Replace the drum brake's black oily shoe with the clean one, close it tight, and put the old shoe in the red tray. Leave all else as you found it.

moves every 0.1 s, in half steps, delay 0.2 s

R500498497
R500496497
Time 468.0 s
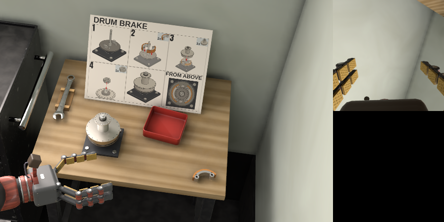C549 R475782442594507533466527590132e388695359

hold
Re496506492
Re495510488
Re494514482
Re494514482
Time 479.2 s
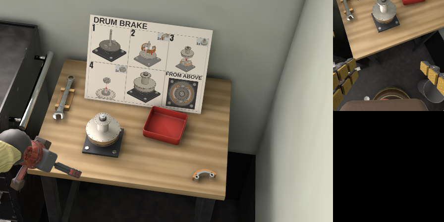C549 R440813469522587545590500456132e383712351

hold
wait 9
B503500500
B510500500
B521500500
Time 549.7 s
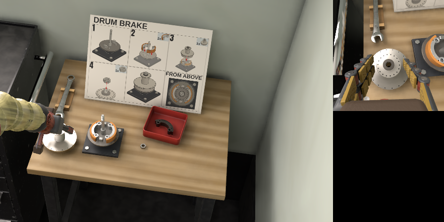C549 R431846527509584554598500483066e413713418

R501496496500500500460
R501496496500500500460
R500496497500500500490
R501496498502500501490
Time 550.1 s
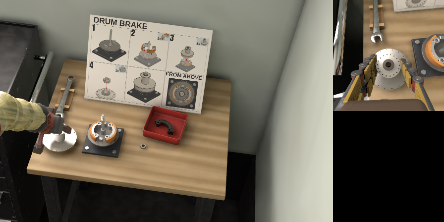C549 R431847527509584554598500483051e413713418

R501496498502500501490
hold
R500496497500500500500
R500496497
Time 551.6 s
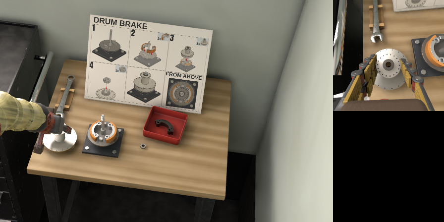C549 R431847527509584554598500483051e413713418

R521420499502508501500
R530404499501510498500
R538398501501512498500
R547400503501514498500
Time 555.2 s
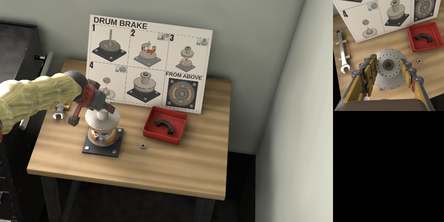C549 R467820530522584550591500459051e415709413

R500506497
R500520497
R500532497
R501536496
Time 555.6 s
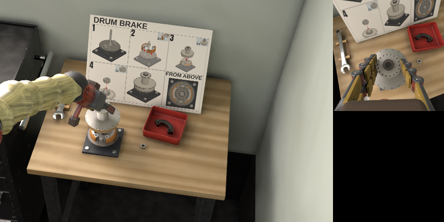C549 R467821530522584550591500459051e415709413

R501532496
R500526497
R500520497
R499518494
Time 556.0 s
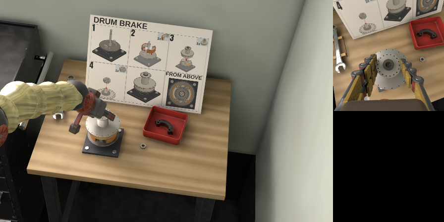C549 R467830530522584550591500459051e417710417

R501514496
R500508497
R500500497
hold
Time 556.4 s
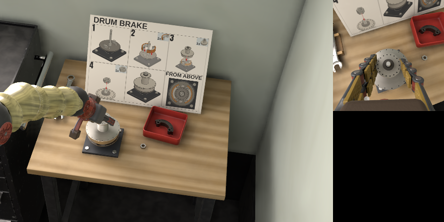C549 R467835530522584550591500459051e419712420

R501498496500500500500
hold
hold
R500494497
hold
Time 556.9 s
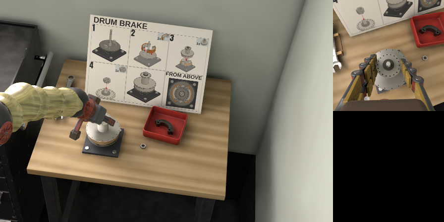C549 R467835530522584550591500459051e419712420

hold
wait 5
R500494497500500500519
R500496497
hold
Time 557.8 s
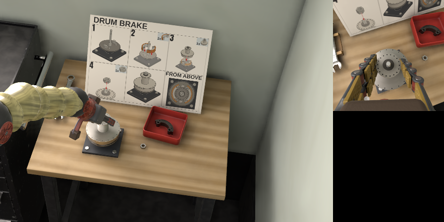C549 R467835530522584550591500459051e419712420

hold
hold
hold
hold
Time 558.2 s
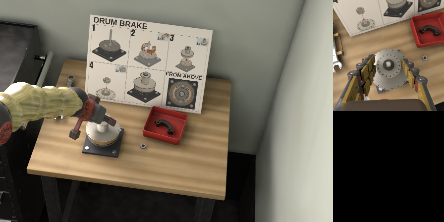C549 R467835530522584550591500459064e418712420

hold
R499486492
R497472485
R501452477499500502500
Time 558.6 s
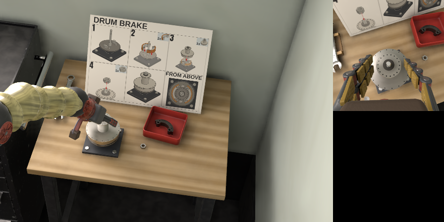C549 R467835530522584550591500459070e419712420

R511440475495500503492
R541442485485502506500
R573458496478502508484
R596482504474502509500
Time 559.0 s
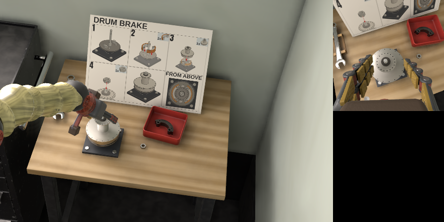C549 R470823525521587546591500459070e416709414

R600502502473504511478
R587530499471504513500
R569556498471502513486
R549578497473502511500
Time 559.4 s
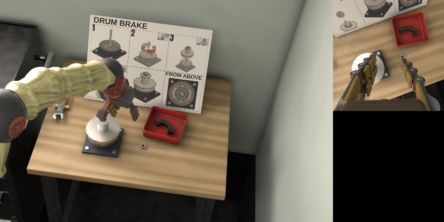C549 R489824526513595527590500457047e429711429

R534588497475502511492
R525584495478502510500
R522574495480502509495
R515556497485500506500
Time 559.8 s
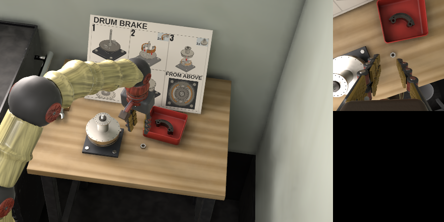C549 R498842526503600508590500456035e442721446

R511536499492500504500
R505514497
R500502497500500500500
R498496499500500500500
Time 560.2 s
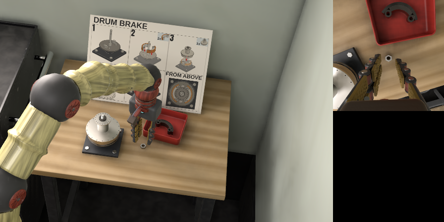C549 R501852526500600500590500456032e448727453

hold
R501500498500500500497
R500510500500502500500
R498520499500502500495
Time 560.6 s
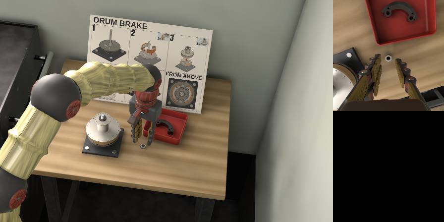C549 R501852526499600499590500456032e448728453

R498526499
R498528499
R498524499
R498518499
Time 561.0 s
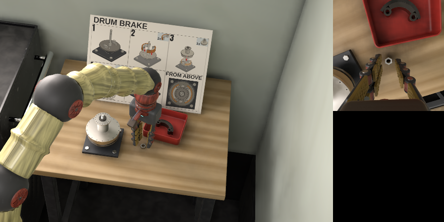C549 R500857526499600499590500455028e449729454

R500508497
R500500497
hold
R500498497500502500485
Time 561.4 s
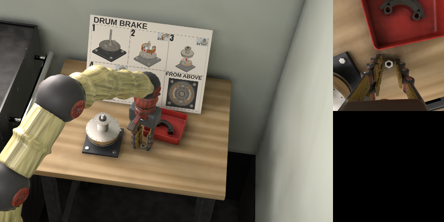C549 R500860526500600499590500455027e450731456

hold
hold
hold
hold
hold
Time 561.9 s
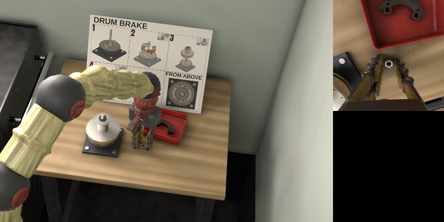C549 R500860526500600499589500455019e450731456

hold
R500498497500500500493
hold
hold
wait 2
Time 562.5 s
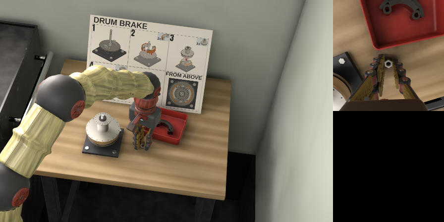C549 R500860526500600499589500455017e450731456

R500498497500500500504
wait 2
R498480499500496500500
R496464499500488500500
R489446501500462500500
R479442501500436500500
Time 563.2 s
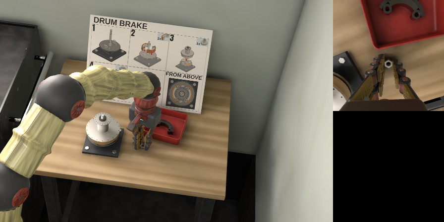C549 R500858526500600499590500457017e449730455

R472438503500418500500
R469440503500408500500
R466442503499404502500
R465444502499404502500
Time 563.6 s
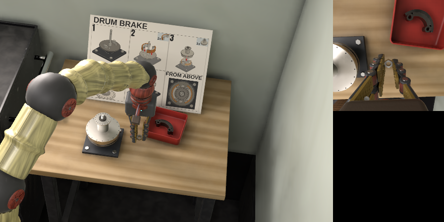C549 R496848527500600499600500497017e445725452

R465444502502404501500
R465442502502404501500
R463442503500404500500
R462444502499402502500
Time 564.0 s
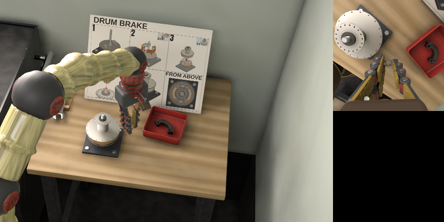C549 R489836528500600499577500564017e439720447

R462446502499402502500
R463448503500404500500
R459462502500404500500
R456480503499406502500
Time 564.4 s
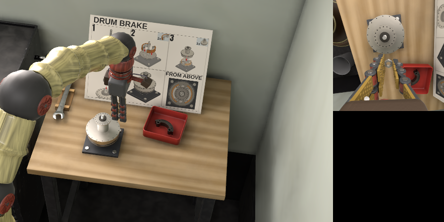C549 R480823529500600499505501600017e432715442

R456504503500412503500
R461520504502424501500
R473526501502452501500
R487524497500476500500
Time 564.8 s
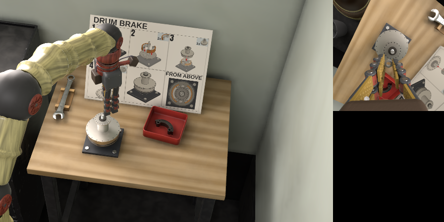C549 R471820530500600499447501585017e429714441

R498514496
hold
R500496497502500501500
hold
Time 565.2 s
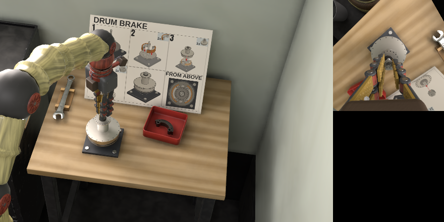C549 R467826531500600499428501570017e429715442

hold
hold
R501500498
R500504497
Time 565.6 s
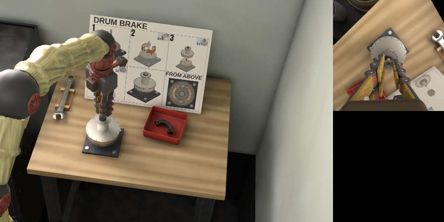C549 R467826531499600499428500570017e429715442

R501506496
R501506496
R500506497
R500504497
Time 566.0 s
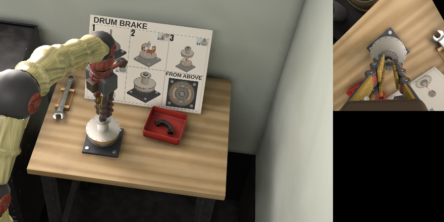C549 R467827531499600499428500570017e429715443

hold
R500500497
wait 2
R500500497500548500500
R500500497500594500500
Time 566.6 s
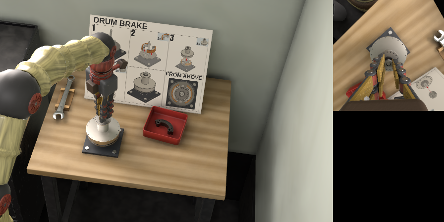C549 R467828531500600499428500570017e429715443

R500500497500612500500
R500500497500614500500
R501500498500614500500
R501500498500614500500
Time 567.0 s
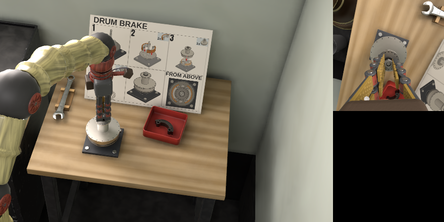C549 R467828531500600499496501600017e429715443

R501500498500614500500
R501500498500614500500
R501500498500614500500
R501500498500614500500
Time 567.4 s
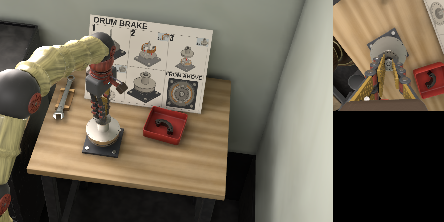C549 R467828531500600499572501569017e429715443

R501500498502614501500
R501500498502614501500
R501500498500614500500
R501500498500614500500
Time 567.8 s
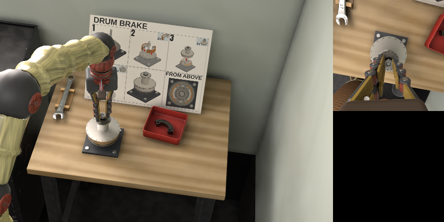C549 R467828531500600499600500502017e429715443

R501500498500614500500
R501500498500614500500
R503500497501614498500
R503500497501614498500
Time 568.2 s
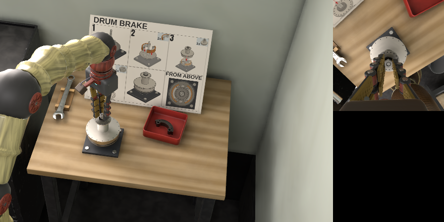C549 R467828531500600499568499426017e429716444

R501500496500614500500
R501500496500614500500
R500500497500614500500
R500500497500614500500
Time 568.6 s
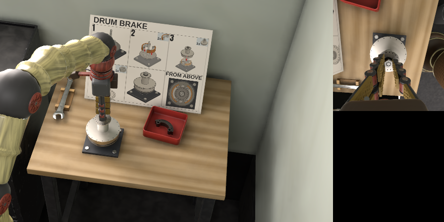C549 R467828531500600499490499401017e429716443

R500500497500616500500
R500500497500616500500
R500500497500614500500
R500500497500606500510
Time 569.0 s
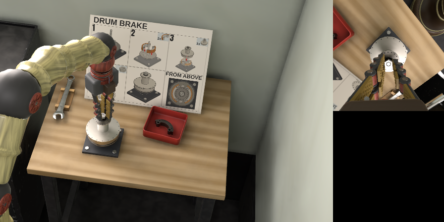C549 R467828531499600499413499451017e429715443

R500500497500566500508
R500500497500524500500
hold
hold
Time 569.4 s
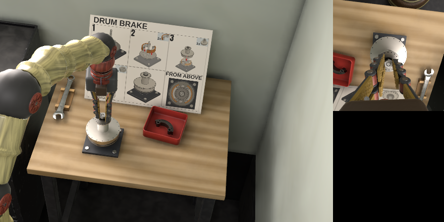C549 R467828531499600499400499500017e429715443

hold
R501496496500492500500
R501496496500452500500
R501496498500410500500
